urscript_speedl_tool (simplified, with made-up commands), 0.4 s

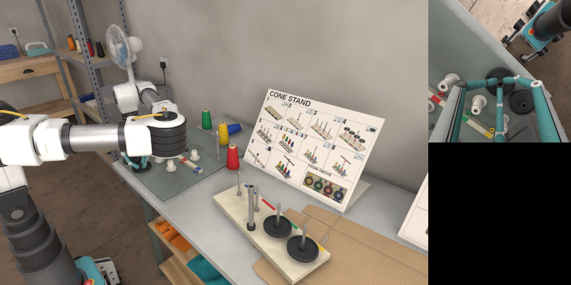R -326 604 897, 0 100 0, -82 0 58, 14, tips 0 -12 199, 13 8 199, -12 7 199. Base. Camera 630, -3 50 87, 100 6 0

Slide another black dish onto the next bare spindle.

speedl(in_tool([0.000, -0.045, -0.089, 0.00, 0.00, 0.00]), a=5)
rq_move(255)
set_thumb([0.000, 0.003, -0.001])
set_index([-0.006, -0.005, -0.002])
set_middle([0.006, -0.002, -0.002])
set_base([0.000, 0.000, 0.000])
